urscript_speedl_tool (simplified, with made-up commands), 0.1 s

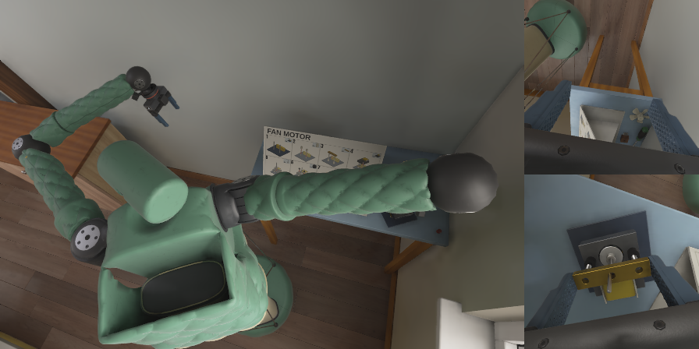R 415 1184 452, 0 100 -1, -97 0 -24, 83. L -542 913 826, 19 98 -7, 36 0 93, 90. Base. Camera 1296, -13 87 48, 99 15 0

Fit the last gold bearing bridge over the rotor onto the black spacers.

right: speedl(in_tool([0.005, 0.005, 0.000, 0.00, 0.00, 0.00]), a=5)
right: rq_move(74)
left: speedl(in_tool([0.000, 0.000, 0.000, 0.00, 0.00, 0.00]), a=5)
left: rq_move(47)
set_base([0.000, 0.000, 0.00])
